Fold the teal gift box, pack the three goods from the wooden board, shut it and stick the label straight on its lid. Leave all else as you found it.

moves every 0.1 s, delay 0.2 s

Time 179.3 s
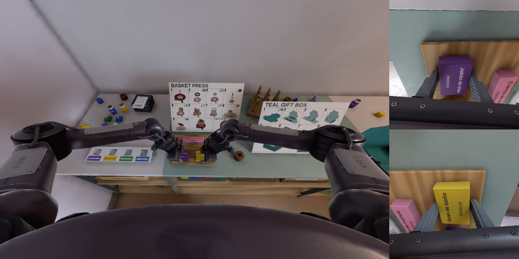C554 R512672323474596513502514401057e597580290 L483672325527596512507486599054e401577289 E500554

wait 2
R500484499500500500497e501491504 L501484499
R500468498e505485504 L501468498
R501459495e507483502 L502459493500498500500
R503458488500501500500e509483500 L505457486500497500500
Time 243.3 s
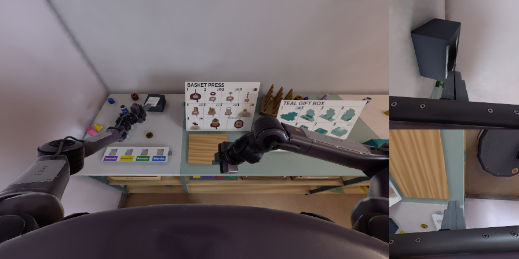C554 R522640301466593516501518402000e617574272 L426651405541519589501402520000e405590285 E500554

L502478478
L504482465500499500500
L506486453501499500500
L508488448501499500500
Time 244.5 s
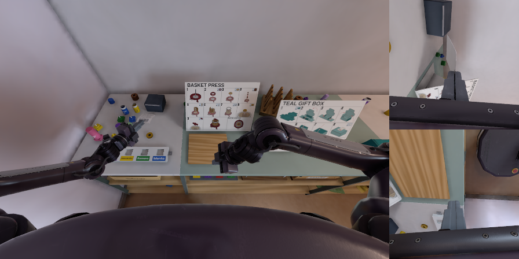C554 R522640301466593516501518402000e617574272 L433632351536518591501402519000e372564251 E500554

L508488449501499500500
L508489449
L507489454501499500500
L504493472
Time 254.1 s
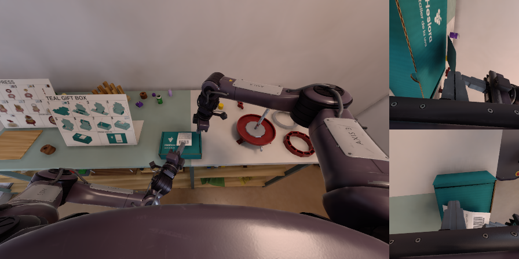C554 R503644345482598499501500400000e576558305 L486647330533517593500402518000e398601267 E500554

R468515490 L500512495488500500500
R475516492 L501510495486500500500
R484517494 L501508496486500500500
R492516496 L501507497487500500500
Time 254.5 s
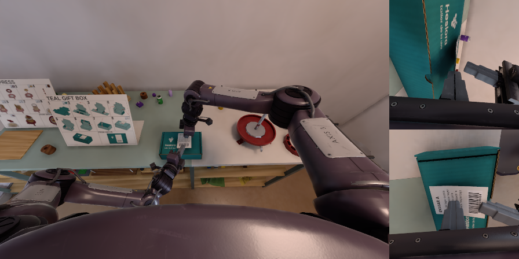C554 R488651341483599499501499400000e564561307 L486653329532529590499405531000e398600266 E500554

R498512498e495512498 L501504498491500500500
R500508498 L501502498495500500500
R501506499
R501505499
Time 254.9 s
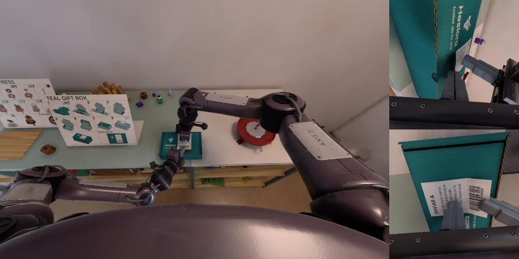C554 R484657340483598499501499400000e558566307 L486656328532543584499411546000e394596266 E500554

R501504499
hold
hold
R501504499 L501497498500500500513
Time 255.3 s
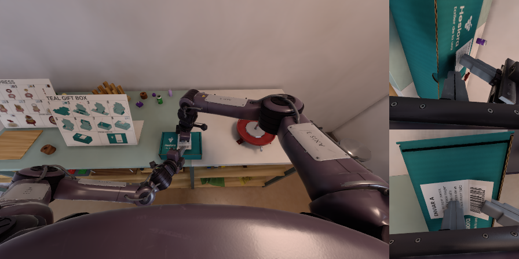C554 R484659340483598500501500400000e558567307 L486656329532544584499412547000e393596267 E500554

L501496498
R501505499
R501504499 L501495497
R501499501 L498492491
R501494505 L495490481
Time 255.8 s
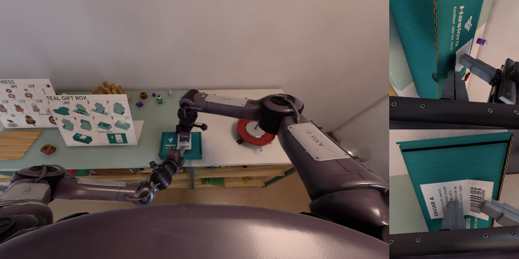C554 R484659340483598499501500400000e558567307 L486656328532545583499412548000e393595267 E500554

R501493517 L492487476
R501496525 L491485473
R501504518 L490482471
R501509506 L490481472e490493490
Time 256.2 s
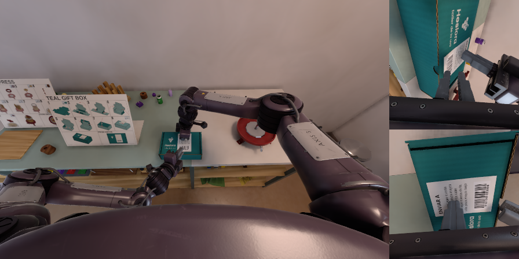C554 R484657344483598499501500400000e556566307 L483652322532544584499412547013e390594264 E500554

R502507500 L495487482
R502504499
R502499496 L501500501
R502493489
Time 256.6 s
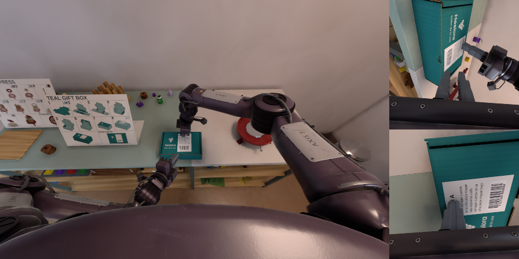C554 R484658350482598500501500400000e552567308 L479645312532544584499412547013e387592260 E500554

R501491474
R501492460
R502498458e518503499
R501504467e512504498
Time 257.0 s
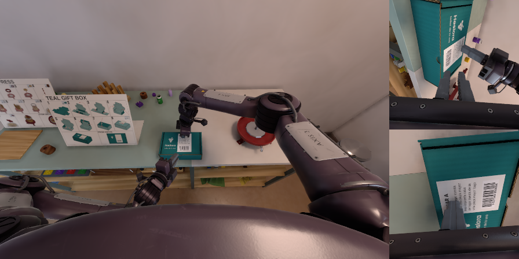C555 R484656343483598499501500400000e557566306 L479645311532544584499412547013e387592258 E500554

R501510482
R501512494
R501508499500500500500
hold
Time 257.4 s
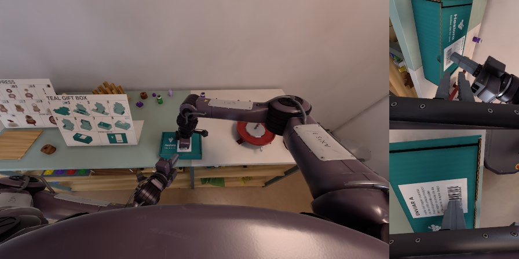C554 R484658330482598500501500400000e563568307 L479645312532544584499412547013e386592259 E500554

hold
hold
hold
hold
L501500499
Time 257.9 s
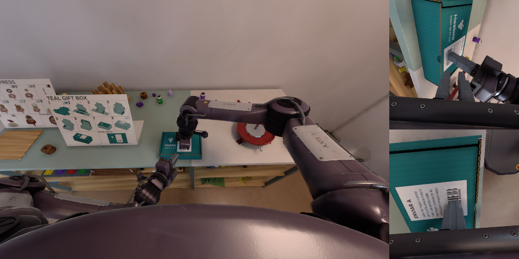C554 R484659330483598500501500400000e563569307 L479645312532544584499412547013e386592260 E500554

L502500498
hold
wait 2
R501496499 L486491496500500500540
R503488498500500500540 L471483493500500500540
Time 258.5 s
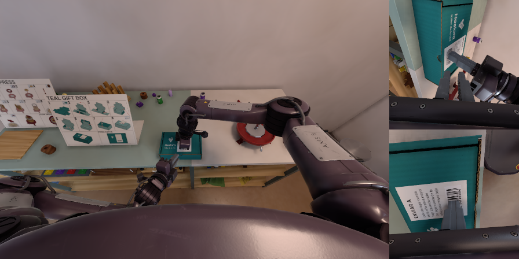C554 R484659330483598500501500400000e562569307 L480645312532544584499412547013e387592260 E500554

R511478496500500500540 L467480491500500500540
R521472492500500500540 L468480490501500500540
R530469490500500500540 L469480490501500500540
R534470489500500501540e533478496 L472482492500500500539
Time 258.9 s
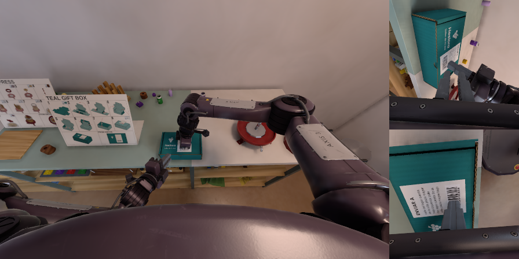C555 R487654329483599500501500400000e566567306 L470639309532544584499412547017e379581252 E500554

R534470490500500501540e534471494 L483489495
R533470490500500500540e530469493
R533470490500500499535e529464490
R531472490e527465487
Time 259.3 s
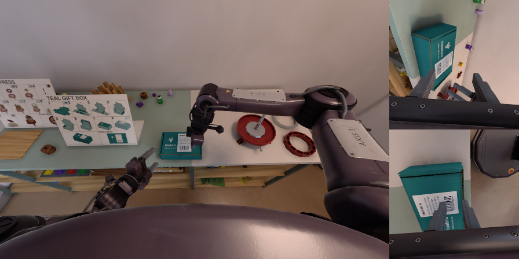C554 R502639325482598500501501400042e585554303 L457632306532544584499412547070e371565241 E500554

R519483493499500500500
R507495496
hold
hold
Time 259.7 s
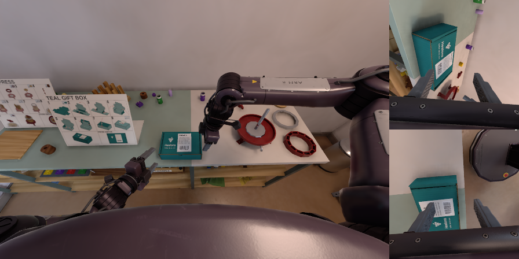C554 R512630322483598500501500400070e592544299 L457632306532544584499412547070e370565241 E500554

L500500499
hold
L501499498
R501499498
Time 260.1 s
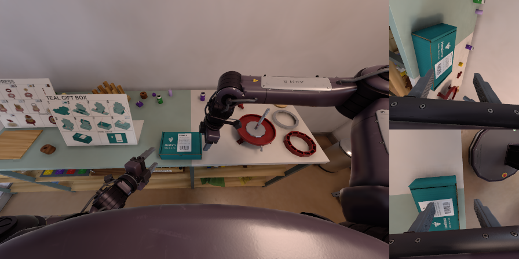C554 R512630322483598500501500400070e592544299 L457632306532544584499412547070e371565240 E500554

hold
hold
hold
hold
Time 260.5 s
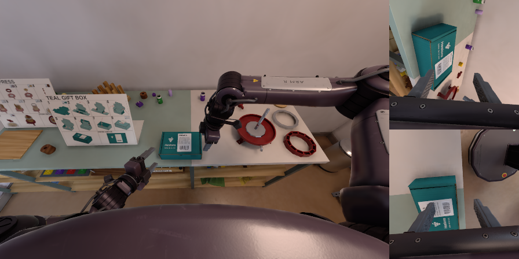C554 R512629322483598500501500400070e592544299 L457632306532544584499412547070e371564240 E500554

hold
hold
hold
hold
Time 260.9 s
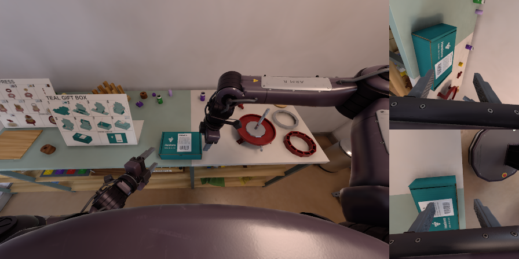C554 R512629322483598500501500400070e592544299 L457632306532544584499412547070e371564240 E500554

hold
hold
hold
hold
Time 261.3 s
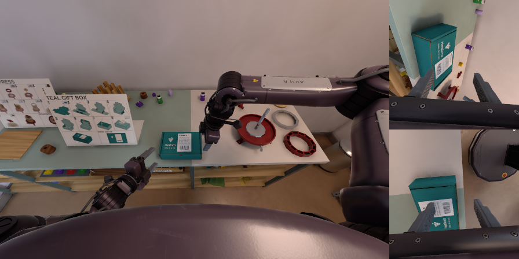C554 R512629322483598500501500400070e592544299 L457632306532544584499412547070e371564240 E500554

done
